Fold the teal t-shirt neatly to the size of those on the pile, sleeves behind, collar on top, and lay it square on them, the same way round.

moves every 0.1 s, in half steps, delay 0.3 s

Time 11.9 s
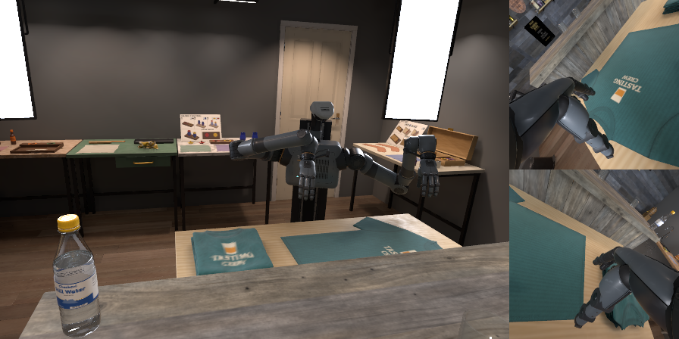C516 R564622593500600501483501401096t517487622i529606624m506607625r482607621e485591648 L695620608499600501516500599096t517513622i529394623m506393625r482393621e705640687

hold
R500496500 L500494500
R500484500e500484500 L500484500e500484500
R500466500e500466500 L500468500e499468502
R499454502e500456500 L499454502e500456500
R499446502e500452500 L499446502e502450494
R500448500e500452500 L500448500e501452496
R500454500e500454500 L500454500e500454500
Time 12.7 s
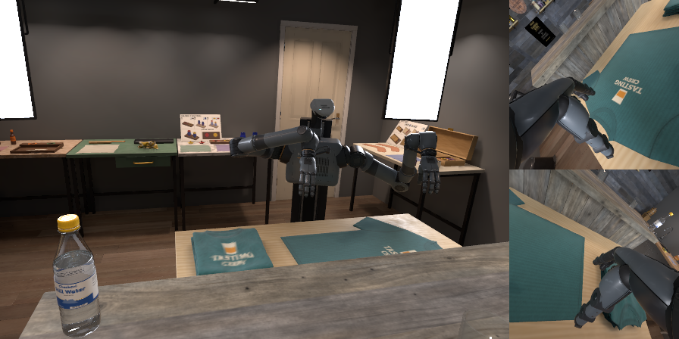C516 R564615593500600501483501401096t517487622i529606624m506607625r482607621e485584648 L695613608499600501516500599096t517513622i529394623m506393625r482393621e705634687

R500456500e500456500 L500456500e500456500
R500456500e500456500 L500456500e500456500
R500456500e500456500 L500458500e500456500
R500464500e500460500 L500464500e499460504
R500476500e497470501 L500476500e497472508
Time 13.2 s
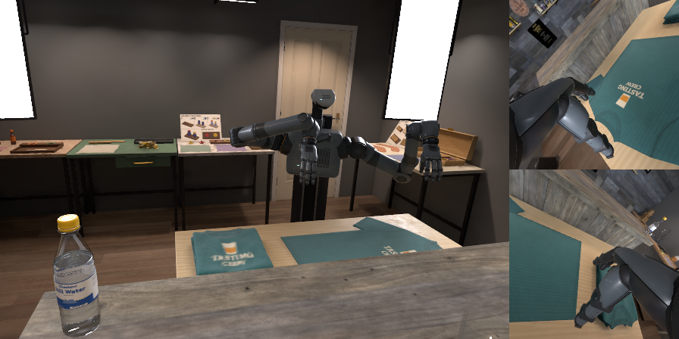C516 R564602593500600501483501401096t517487622i529606624m506607625r482607621e485572648 L695600608499600501516500599096t517513622i529394623m506393625r482393621e706621686

hold
hold
hold
L500498500
hold
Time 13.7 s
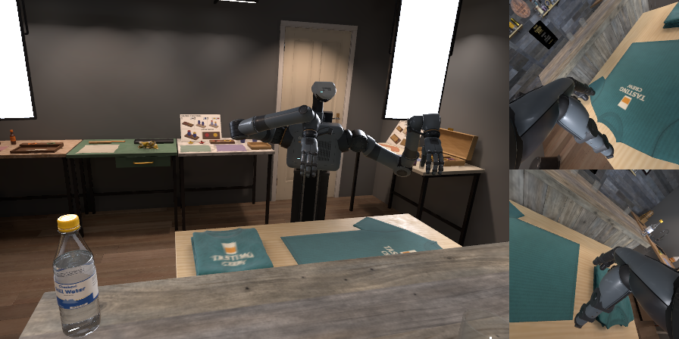C516 R564597593500600501484501401096t517487622i529606623m506607625r482607621e485566648 L695595608499600501516500599096t517513622i529394623m506393625r482393621e705615688

hold
L496500499 B500500502
R503500499 B501500504
R506500500500498500500 L496500499500502500500 B501500506
R509500499 L497498497 B501500508
R509500499500498500500 L493498496500502500500 B502500511
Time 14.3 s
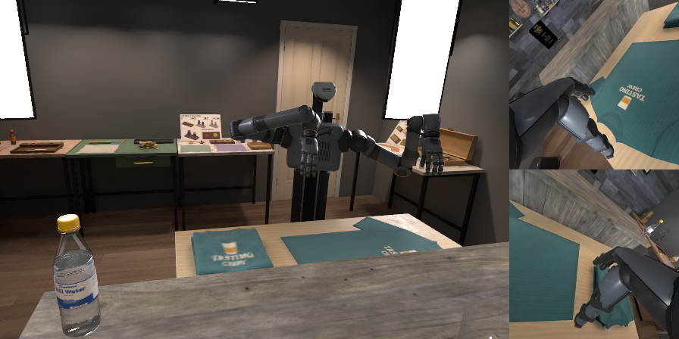C516 R564597592500600501484501401096t517487622i529606624m506607625r482607621e486566647 L695595608499600501516500599096t517513622i529394623m506393625r482393621e705615688

R509500499500498500500 L491500495500502500500 B502500513
R509500499500498500500 L488500492500504500500 B502500514
R507500498500498500500 L484500490500504500500 B502500515
R504498499 L481500487500506500500 B503500517
R504500499 L478500484500506500500 B503500519
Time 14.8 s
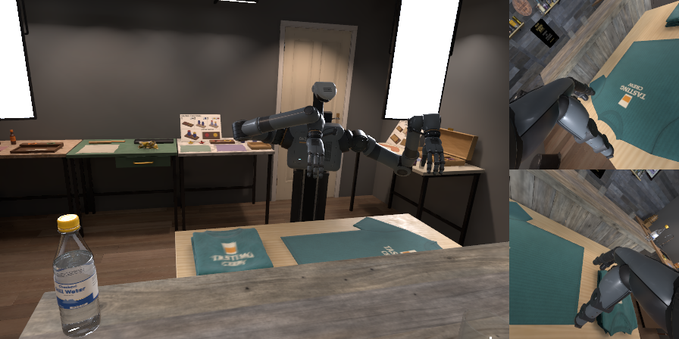C516 R572597590500600501490501401096t517487622i529606623m506607625r482607621e490566641 L697595610499600501514500599096t517513622i529394623m506393625r482393621e707614691

R506500500500498500500 L476500483500506500500 B504500520
R506500500 L475500481500506500500 B504500521
R504500499 L475500481499508502500 B504500522
R504500499 L471500480499508502500 B503500523
L470498477500508500500 B504500523
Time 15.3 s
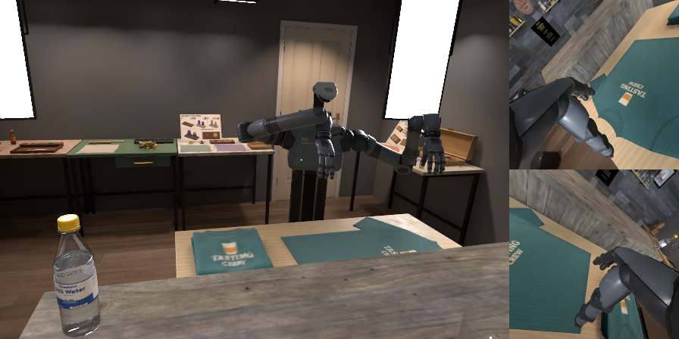C516 R583597587499600501499501400096t517487622i529606623m506607625r482607621e496565632 L698595611499600501513499599096t517513622i529394623m506393625r482393621e709612694

R504498501500498500500 L470498477498508499500 B504500523
L469500475500510500500 B504500524
L469500475500510500500 B504500525
R502500501 L469500475500508500500 B504500524
L469500475499508502500 B504500524
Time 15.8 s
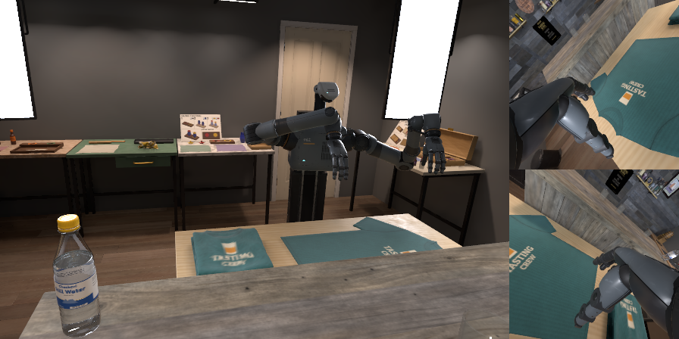C516 R595597585499600501509501400096t517487622i529606623m506607625r482607621e505565622 L699594612499600501512499599096t517513622i529394623m506393625r482393621e712609699

L467500474497510501500 B504500523
R498500499 L467500474498510499500 B504500523
R496500499 L469500473500508500500 B504500521
R494500500 L469500475500508500500 B504500521
R496500501500502500500 L470500475500508500500 B503500519
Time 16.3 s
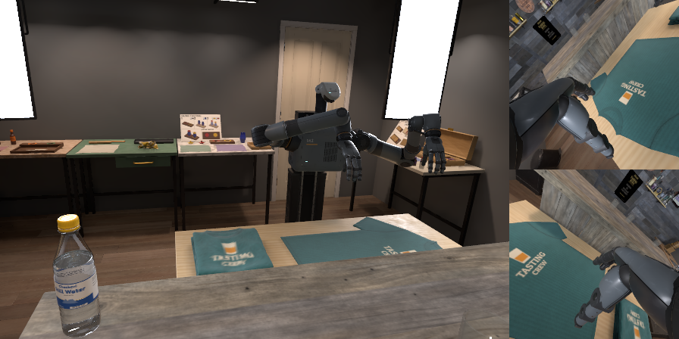C516 R605597584499600501517501401096t517487622i529606623m506607625r482607621e513565612 L699595613499600500512500599096t517513622i529394623m506393625r482393621e715605703

R496500501 L472500478499508502500 B503500518
R496498501 L474498478499508502500 B503500517
R494498500 L475498479498508499500 B502500516
R494500498500502500500 L477500480498506499500 B502500513
R492500499 L479500482500506500500 B502500511
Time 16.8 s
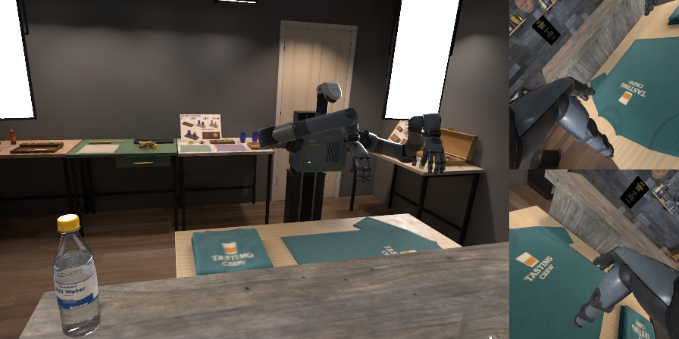C516 R614597584499600501524501403096t517487622i529606624m506607625r482607621e520565606 L699594612499600501512499599096t517513622i529394623m506393625r482393621e717600706

R490500499500502500500 L480500483500506500500 B502500509
R492500497 L484500486 B501500507
R492500497500502500500 L487500489499504502500 B501500505
R492500499 L489498490 B501500503
R492500499500502500500 L492498491
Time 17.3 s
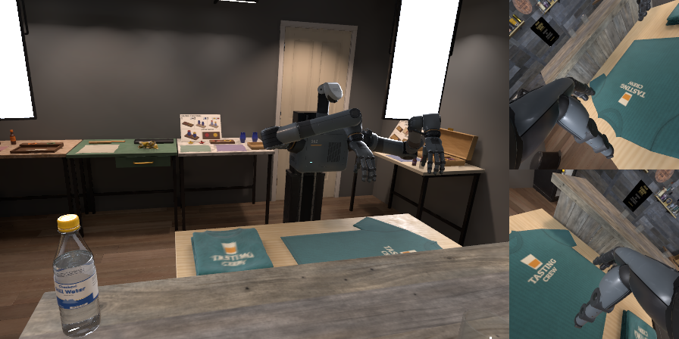C516 R617597583499600501526501403096t517487622i529606624m506607625r482607621e523565602 L697595611500600501514499599096t517513622i529394623m506393625r482393621e718596707

R492500499 L494500494500502500500
R494498500500502500500 L495500496
R496498499 L497500497
hold
hold
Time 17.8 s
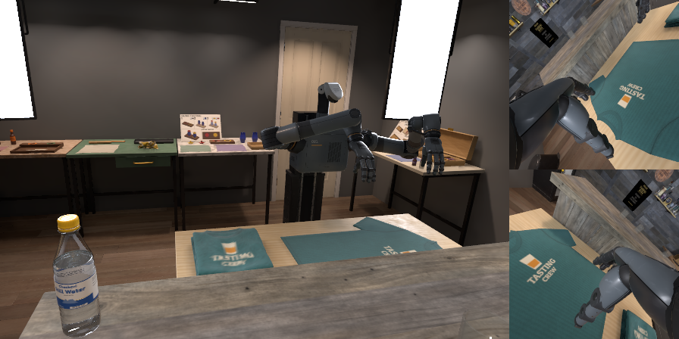C516 R615597583499600501524501403096t517487622i529606624m506607625r482607621e522565602 L696595609499600501515499599096t517513622i529394623m506393625r482393621e719595706

R498502499m500499500 L500502500r500501500
R490510499 L500510500500498500500
R482520498m500500499r500499500 L499520502r500502500
R472530497t500504501i500498501m500499500 L499530502500496500500t500496501i500502501m500501500r500501500
R463538496t500502501m500498500r500498500 L500540500500494500500t500498501m500502500r500502500
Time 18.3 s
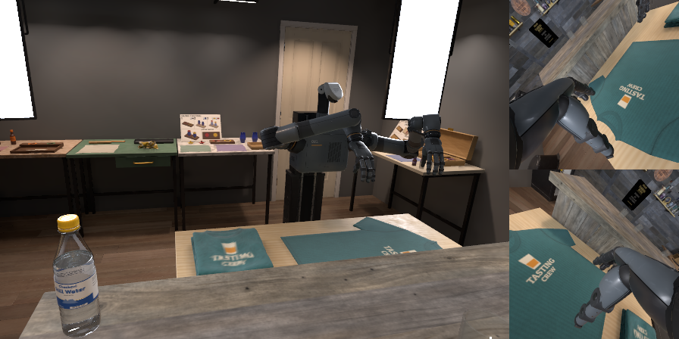C516 R614598583499600501524501403096t517487622i529606623m506606625r482607621e521566603 L696596609499600501514499599096t517513622i529394623m506393625r482394621e718595706

R459546497t500503501r500498500 L500546500500492500500t500497501m500501500
R455550495i500499500m500497500r500498500 L499552502500492500500i500501500m500503500r500502500
R453552495t500504501i500497501m500499500r500498500 L499554502500492500500t500496501i500503501m500501500
R451552494t500509502i500495501m500499500r500497500 L499554502500492500500t500491502i500505501m500502500r500502500
R454552493t500502500i500497500m500499500 L501552503498492499500t500499500i500502500r500502500
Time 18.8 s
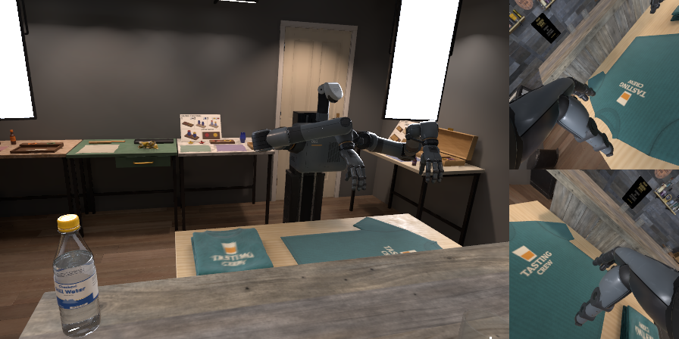C516 R605609582499600501524501403096t517490623i529604624m506604624r482604621e510570606 L696607609499600501509499600096t517510623i529396624m506395625r482396621e717601710

R454552493i500498500m500497500r500498500 L499554502498492499500t499500500i500502500m500503500r500502500
R453552495t500501500m500498500r500498500 L500554500501492498500t499500500m500501500r500502500
R451552494t499500500i500499500m500497500r500498500 L500554500501492498500t500493501i500503501m500502500r500503500
R451552494t500503500i500498500m500499500r500498500 L500552500500492500500t500499500i500502500m500504500
R451552494t500506501i500496501m500498501r500497500 L499552502500492500500t500497501i500503501m500502501r500503500
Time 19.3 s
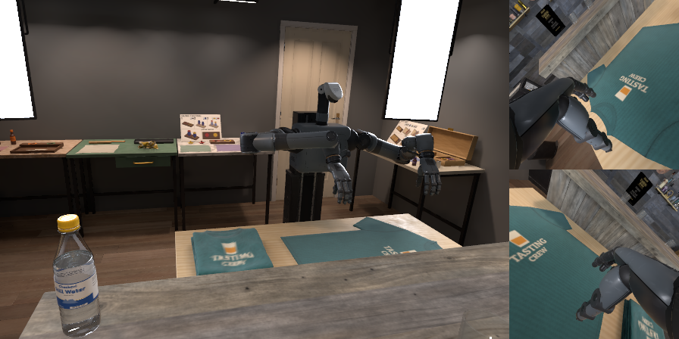C516 R591624580499600501524501403089t517495624i528600625m506601624r483600621e497574614 L696623609499600501501499600090t516505624i528400625m506398625r483399621e714607715

R453552495t501500500i500499500m500499500 L500552500500492500500t500502499i500500499m500502500
R453552495t500504501i500497501m500497501r500497500 L502554501500492500500t500499500i501500500r500503500
R454550493498502499500t500499499i500500499m500498499 L502554501500490500500t500490501i500505501m500504500
R453552495t500501500i500501500m500499500r500497500 L499554502498492499500t500499499i500503500r500503500
R451552494t500510501i500495501m500497500 L499552502498492499500t500499500i500501500m500501500
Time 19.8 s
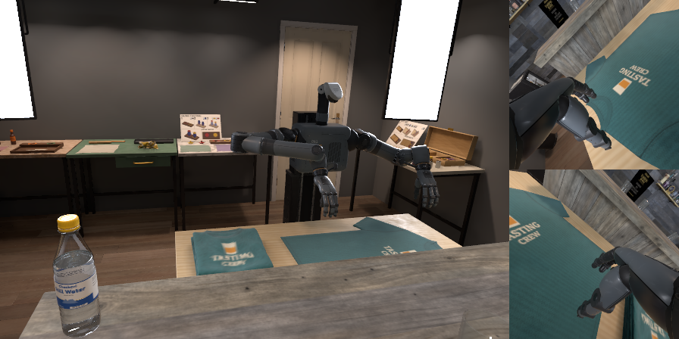C516 R578638578500600501524501403082t517499624i528596625m506598625r483597621e487575623 L696638609499600501493499600084t517502624i528402625m506401625r483403621e712611719

R451552494t500501499i500497499m500496500r500497500 L501552503500492500500t500493500i500505500m500503500r500503500
R451552494t500504500i500497500m500498500 L502552501500492500500t500501499i500501499m500504499
R454552493t500510500i500495500m500496500r500498500 L502554501500492500500t500497500i500501500m500501500r500502500
R454552493t500499500i500499500r500498500 L500554500500492500500t501487500i500506500m500505500
R453552495t500502500i500498500m500498500r500498500 L502554501500492500500t500502500i500499500m500501501r500502500
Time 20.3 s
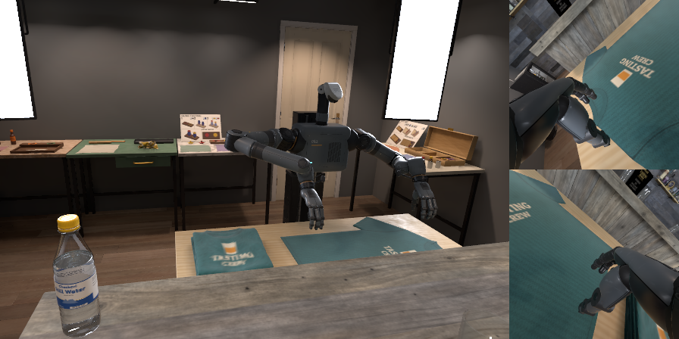C516 R565653577500600500523500403074t517503624i528593625m506595625r483593621e480575631 L696652610499600500485500599072t517496624i528408625m506406624r483407621e708616722

R455546495t500494499i500502499m500498500r500498500 L502548501498492499500t500498500i500503500m500503500
R461542495t500499500i500501500m500499500r500498500 L499542502499492497500t500507499i500499499m500502500r500502500
R470534496t500505500i500497500m500497500 L499534502500494500500t500501500m500501500
R478524497t500499500i500499500m500499500 L500526500500496500500t500493500i500504500m500503500
R487514500t500505500i500496500m500498500 L500516500t500502499i500499500m500501500
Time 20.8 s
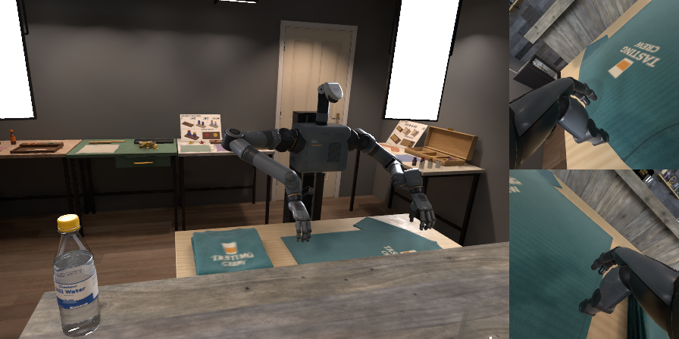C516 R554665575500600500523500403070t517505624i528591625m506591625r484590621e477576636 L696665610500600500478500598068t517494624i527411625m506409625r483409621e704622723

Rt500496499i500501500m500499500 Lt500499499i500503500
Rm500499500 Lt500506499i500498500
Ri500501500m500501500 Lt500503500
Rm500501500
hold
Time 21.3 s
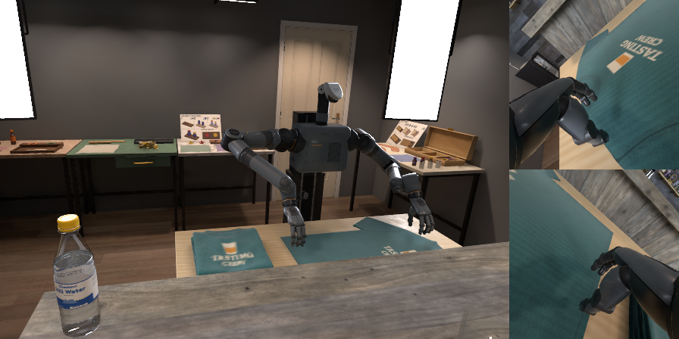C516 R551668575500600500523500403067t517505624i527589625m506589625r484590621e477576637 L696668610500600500477500597066t517494624i527412625m506411625r484410621e703624723

R500502500 L500502500
R499508502 L502508501
R499514504 L502514501
R499516504 L500516500
R499516504 L500516500
R499516504 L500516500
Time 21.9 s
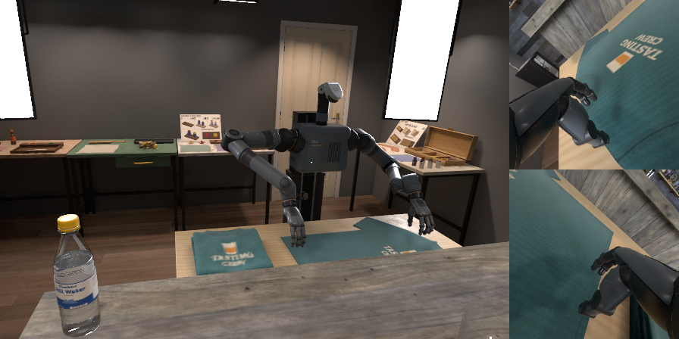C516 R551669576500600500523500403070t517504623i527589625m506590625r484590621e477577636 L697670610500600500477500597069t517496624i527410625m506411625r484410621e703624724

R501516504 L499516502
R501516504 L499514502
R499512504 L500512500
hold
hold
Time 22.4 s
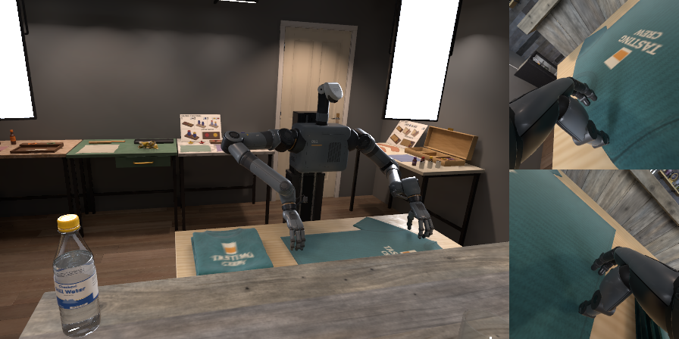C516 R551674577500600500523500403070t517504623i527589625m506590625r484590621e477580636 L696674610500600500477500597069t517496624i527410625m506411625r484410621e701626724

hold
hold
R500502500 L500502500
R500506500 L500506500
hold
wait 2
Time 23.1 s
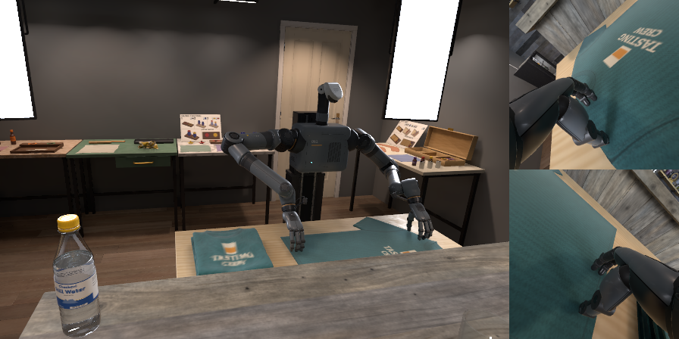C516 R551675577500600500523500403070t517504623i527589625m506590625r484590621e477580636 L696675610500600500477500597069t517496624i527410625m506411625r484410621e701626724

R500502500 L500502500
R500504500 L500504500
R500504500 L500504500
hold
hold
hold
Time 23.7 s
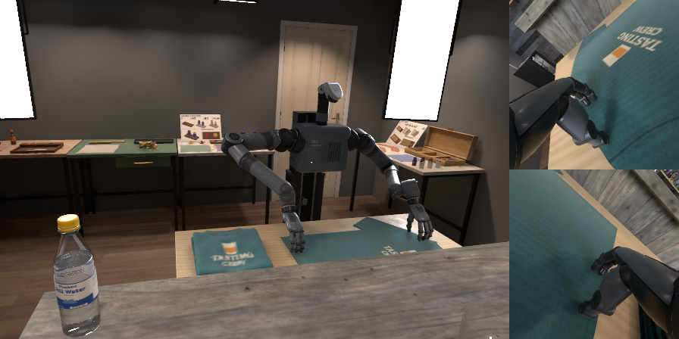C516 R551676577500600500523500403070t517503623i527589625m506590625r484590621e477581635 L696676610500600500477500597069t517496624i527410625m506411625r484410621e701626724

L500502500
R500502500t500502501i500499500m500498500r500498500 Lt500498500i500502500m500502500r500502500
Rt500505501m500499500r500495500 L500502500t500494500i500503500r501506500
Rt500510500i500497500m500498500 Lt501487500i500506500m500504499
Rt501515500i500494500m500496500 Lt501483499i499509500m500506499r500505500
Rt501517499i499492500m500495500 Lt501488500r500505500
Rt501518498i499490499m500493499r500496500 Lt500494499i500506499m500506500r501507500
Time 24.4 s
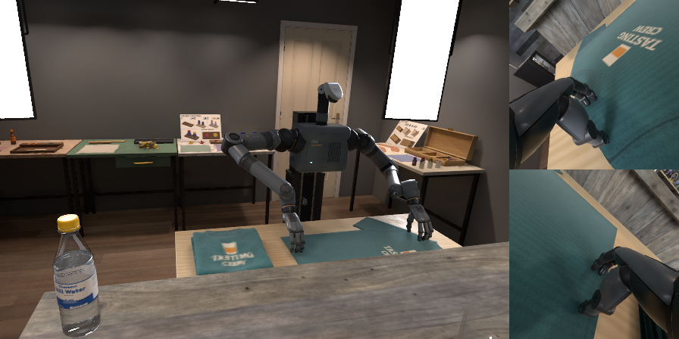C516 R551676577500600500523500403068t517505624i527589625m506590625r484587621e477581635 L696676610500600500477500597065t517493624i527412625m506412625r484413621e701626724

Rt500511498m500493499r501494500 Li500505499m500506500r501508500
Rt500504499m500495500 Lt499500500i500503500
Rt499494501i500501501m500499501r500499500 Lt499505500i500499500m500500501r500499500
Rt499486502i500505501m500502501r500503500 Lt499509501i500495501m500496501r499494500
Rt499485501i501506500r500504500 Lt500510500i501495500r499492500
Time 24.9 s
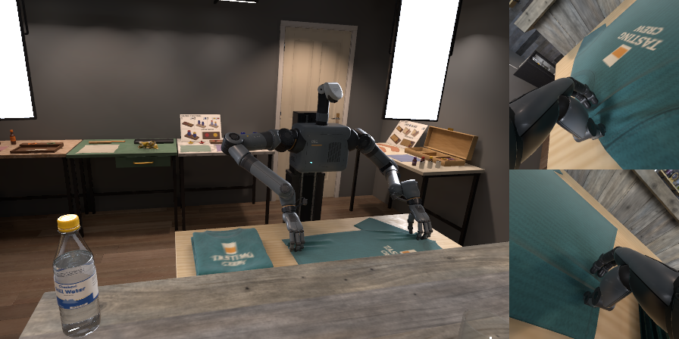C516 R551676577500600500523500403037t518526622i526578624m506581624r484580621e477581635 L696676610500600500477500597042t517480623i526422624m506421624r485424621e701626724

Rt500487500m500503500 Li500495500m500496500
Rt500490500i500504500 Lt500503500m500497500
Rt500493500i500501500 Li500497500
Rt500495500 Lm500498500
Rt500504500i500498500m500499500r500495500 Lt500497500i500501500m500501500r500505500
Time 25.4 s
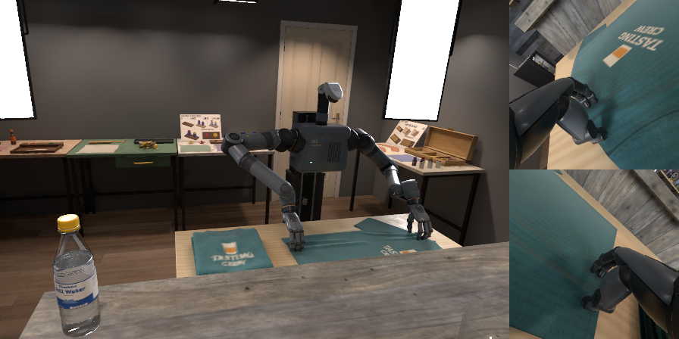C516 R551676577500600500523500403057t517510623i527584624m506584624r484584621e477581635 L696676610500600500477500597057t517490623i527417625m506416625r484416621e701626724

Rt500514500i500495500m500497500 Lt500492500i500505500m500502500r501506500
Rt501523498i499490500m500495500 Lt500487499i499508500m500504500
Rt502526496i499487499m500493499r500498500 Lt501484498i499509499m500505499r500503500
Rt501517497m500492499r500495500 Lt501490499m500505500r500504500
Rt500506498i500495499m500495499r500496500 Lt500496500i500505500m500505500r500505500
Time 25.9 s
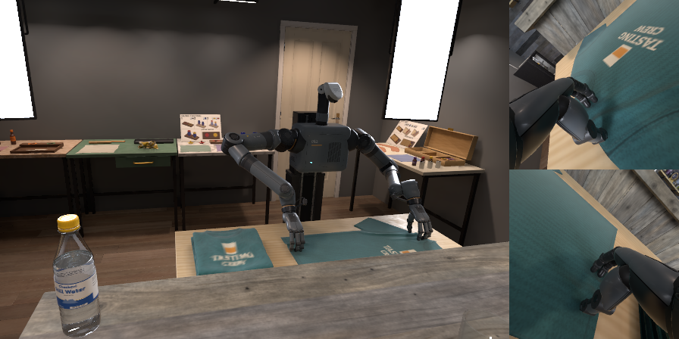C516 R551676577500600500523500403048t517517624i527580625m506582624r485579621e477581635 L696676610500600500477500597049t517484624i527419625m506417625r485421621e701626724

Rt499493501i500502500m500499500r500499500 Lt499501500m500504500r501506500
Rt499484503i501507501m500503501r500503500 Lm500503500r500505500
Rt499483503i501508501m500504501r500504500 Lt500502500m500503500r500504500
Rt499487502i501507501m500504501 Lt500502501r500503500
Rt500490501i500505501m500503501
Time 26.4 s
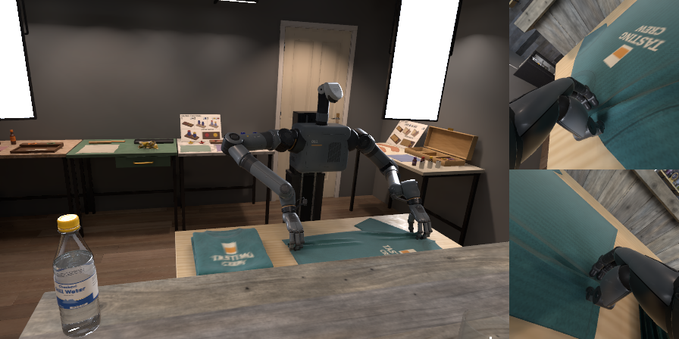C516 R551676577500600500523500403032t517526622i526574624m506576624r485577621e477581635 L696676610500600500477500597034t517475623i526426624m506424624r485428621e701626724

Rt500493500i500504500r500501500
Rt500495500m500502500 Lr500501500
Rt500503500i500499500m500499500r500496500 Lt500501500
Rt500511499i500495499m500498499r500495500 Lt500503500i500498500m500499500r500497500
Rt501518498i499491499m500495499 Lt500506500i500497500m500498500r499492500
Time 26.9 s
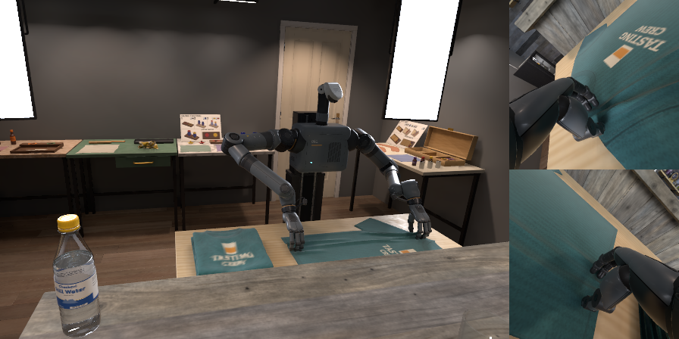C516 R551676577500600500523500403052t517512624i527581625m506580625r484580621e477581635 L696676610500600500477500597035t517477623i526427624m506425624r485431621e701626724

Rt502523496i499488498m500494499 Lt500506500i500496500m500497500r499491500
Rt501515497i499492499r500497500 Lt500506500
Rt500505499m500496500r500495500 Li500497500m500498500
Rt499498501i500499500r500496500 Lt500501500i500501500m500501500r500502500
Rt499492502i500502501m500499500r500499500 Lt500495500m500501500r500505500
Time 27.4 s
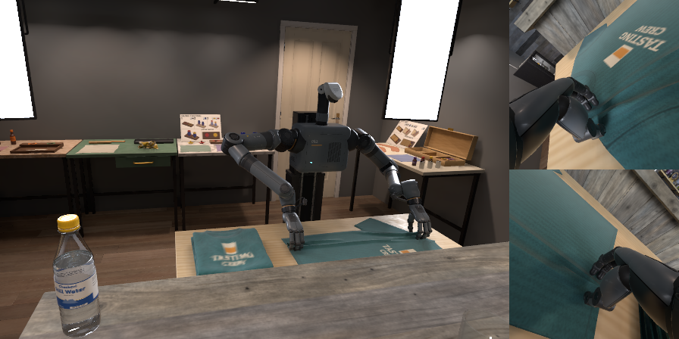C516 R551676577500600500523500403026t518531621i526571624m506575624r485575621e477581635 L696676610500600500477500597042t517482623i526424624m506423624r485423621e701626724

Rt499487503i500505502m500502501r500504500 Lt500490499i500504500m500502500r501506500
Rt499487502i501506501r500505500 Lt501485498i500506499m500503499
Rt500488502m500502501 Li500506499
Rt500491500i500504500m500502500 Lt500494500m500503500r500502500
Rt500492500i500503500 Lt500500501i500502500r500503500
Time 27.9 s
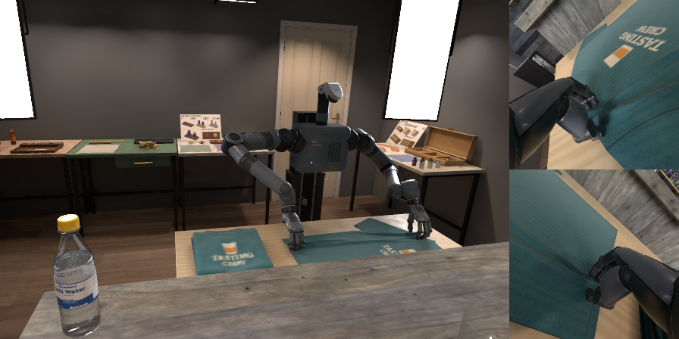C516 R551676577500600500523500403033t517524623i526573625m506575624r485574621e477581635 L696676610500600500477500597035t517476623i526426624m506424624r485428621e701626724

Lt499503501i500500501r500503500
Rt500502500i500499500m500499500r500495500 Lt500503500
Rt500510499i500495500m500498500 Lt499505500i500499500r500499500
Rt501519497i499491499m500495499 Lt500507500i500498500r500496500
Rt502523495i499489498m500494499r500498500 Lt500507501i500497500r500495500
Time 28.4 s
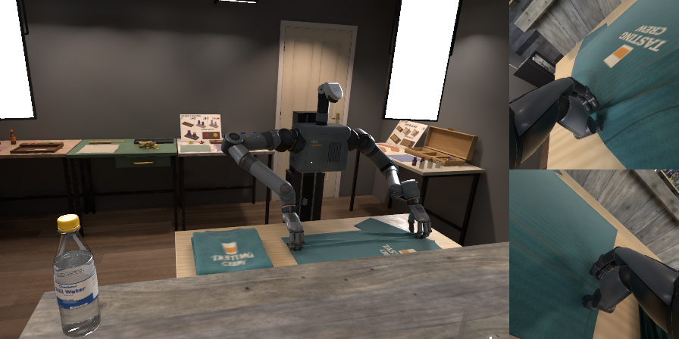C516 R551676577500600500523500403043t517516623i526576625m506576624r485575621e477581635 L696676610500600500477500597028t517472623i526429624m506427624r485431621e701626724

Rt502521495i499489498m500493499r500497500 Lt500503501i500500501m500502501r500499500
Rt501510498r500496500 Lt500497500m500500501r500504500
Rt500500501i500498500r500495500 Lt500491499i500503500m500501500
Rt499494503m500498501r500495500 Lt501488498i500506499m500503499r500505500
Rt499494503i500501501 Lt501487497i499507498m500504498
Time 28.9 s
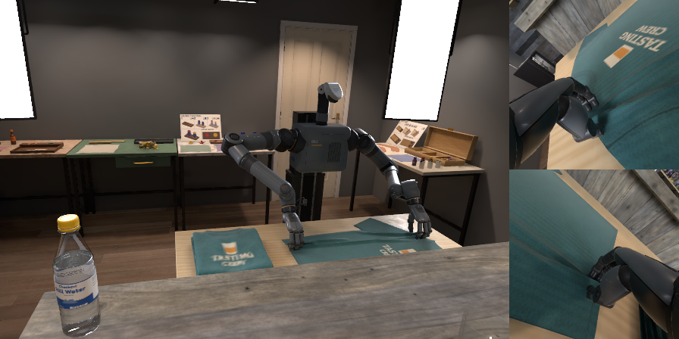C516 R551676577500600500523500403009t519541619i525564623m506569623r485569621e477581635 L696676610500600500477500597035t517479623i526428625m506427625r485428621e701626724

Rt499491503i500503501m500500501r500501500 Lm500504499r500503500
Rt499488502i500505501m500502500r500504500 Lt500497500
Rt499488502i500505501m500503500r500505500 Lt499502501i500500501r500502500
Rt499489502 Lt499504502i500499501m500500501
Rt499491501r500502500 Lt499504501r500502500
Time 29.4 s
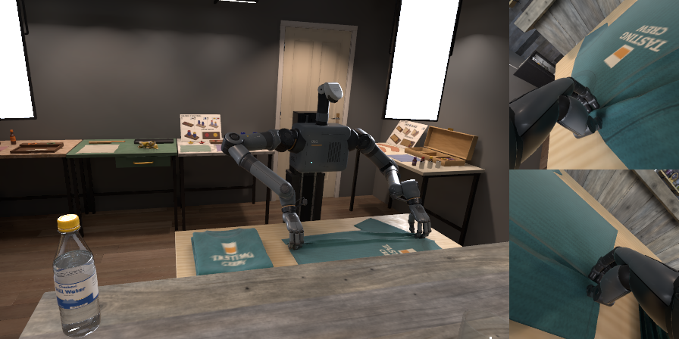C516 R551676577500600500523500403014t518535622i525565624m506567624r486565621e477581635 L696677610500600500477500597014t518464621i525435623m506431623r486434621e701626724

Rt500497500i500499500m500498500r500499500 Lm500501500r500502500
Rt500501500i500499500m500501500r500497500 Lr500502500
Rt500506500i500498500m500499500r500495500 Lm500501500
Rt501511498i500496499m500499499 Lt500502501
Rt501514497i500494498m500497499 Li500499501
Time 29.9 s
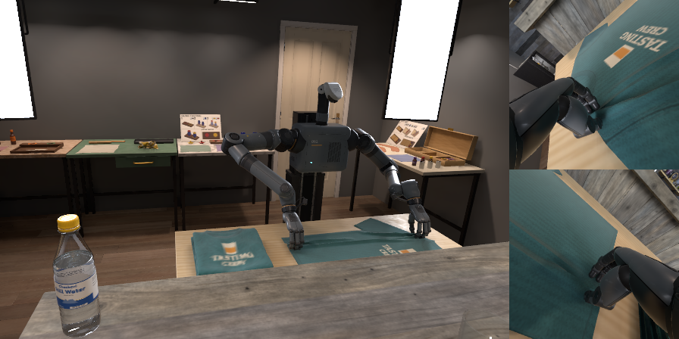C516 R551676577500600500523500403027t517525623i525568624m506569624r485569621e477581635 L696676610500600500477500597019t517468622i525435624m506431624r486437621e701626724

Rt501509498i500496499r500498500
Rt501509498i500495499m500497500 Lt500497500i500501500m500502500
Rm500497500r500498500 Lt501492498i500504499m500503499r500501500
Rt501511496i499493498m500495499 Lt501487496i499506498m500505499
Rr500498500 Lt501486496i499508498m500505499r500502500
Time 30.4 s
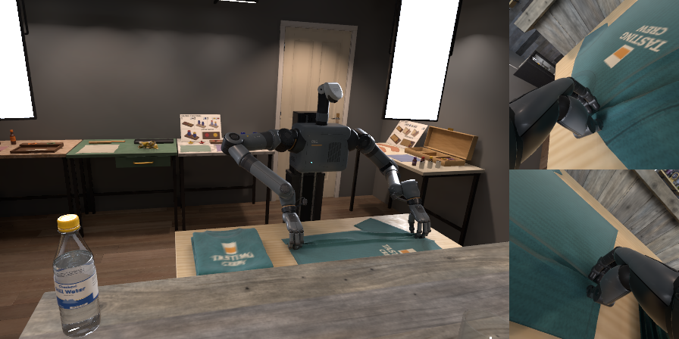C516 R551676577500600500523500403009t518538621i525562623m506567623r486563621e477581635 L696676610500600500477500597020t517470623i525435625m506432624r486437621e701626724

Rt501512496i499492498m500495499r500498500 Lt502483494i499510497m500506499
Rt501510496r500498500 Lt502485494i499510497m500506499r500502500
Rt502517492i499487496m500494499r500498500 Lt503480491i499513495m500507498r500502500
Rt502517492m500494498r500498500 Lm500507497r500502500
Rt503520490i499485495m500493498r500498500 Lt503478489i499515494m500508497r500502500
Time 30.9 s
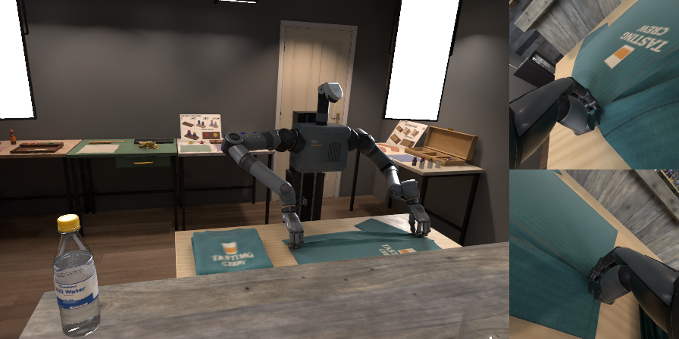C516 R551676577500600500523500403001t518544620i525560623m506562623r486561621e477581635 L696676610500600500477500597003t518458620i525440623m506437624r486439621e701626724

Rt503521490i499484494r500498500 Lt503478489i499516494r500502500
Rt504521489i499483493m500492497r500498500 Lt503477489i499517494m500509497
Rt504522489r500498500 Lr500502500
Ri499482493m500491497r500498500 Lt503477488i499518493
Lt503476487m500510496r500502500
Li498519492
Rt504523488i498481492m500491496r500499500
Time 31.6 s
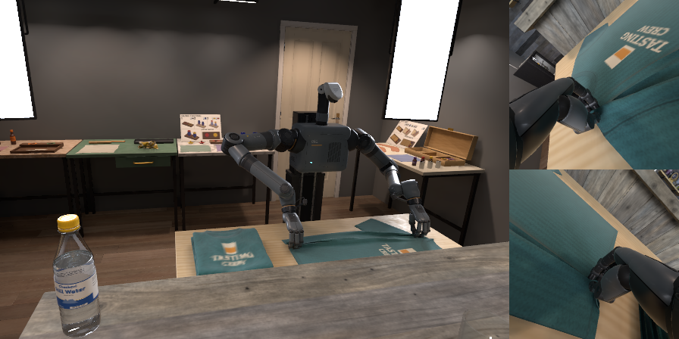C516 R551676577500600500523500403000t517546620i525560624m506560624r487556621e477581635 L696676610500600500477500597001t518457621i525440624m506439624r487444621e701626724

hold
Rr500499500 Lr500501500
R501496498 L500496500t503475487
R499490497 L501490498
R500482494 L502482494
R503474491 L503474491e514488490
R504468489 L504468489
R503466486 L505464487
R504464482 L504462482
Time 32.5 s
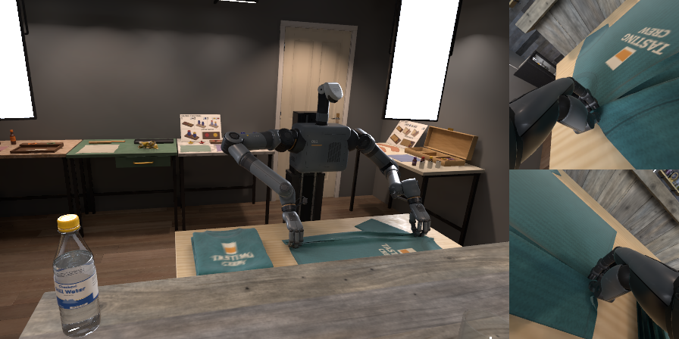C516 R551673576500600500523500403000t517546620i525560624m506560624r487555621e477579636 L697674609500600500477500597001t518457621i525440624m506439624r487445621e702625723

R505462480 L505462480
R505460479 L505462479
R503462478 L505460479
R504460476 L506458477
R504460476 L506458477
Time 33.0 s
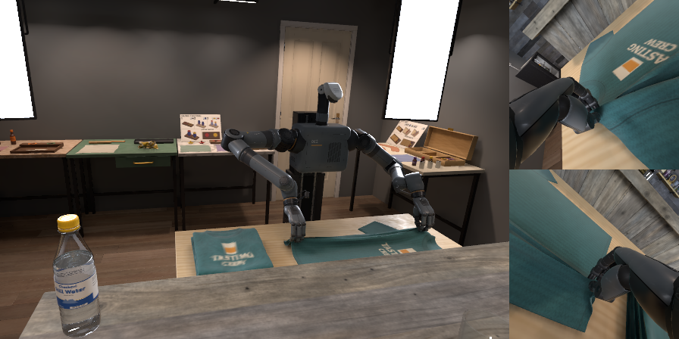C516 R552663571500600500523500403000t517546620i525560624m506560624r487555621e477575636 L698663604500600500477500597001t518457621i525440624m506439624r487445621e706623717

R505458472 L506458475
R508456471 L507458473
R509454467 L509456467
R508454465 L510454463
R509454461 L509452461
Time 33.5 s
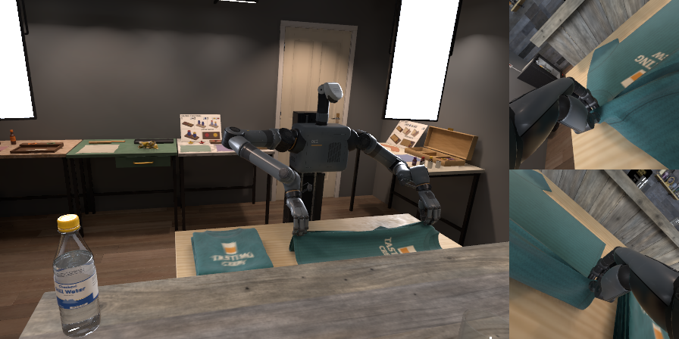C516 R554653565500600500523500403000t517546620i525560624m506560624r487555621e478573635 L699653598500600500477500597001t518457621i525440624m506439624r487445621e709620709

R510454459e513494481 L510452459
R510452457 L510452457
R512452458 L510452457
R510456459 L510456459
R510456459 L512456460
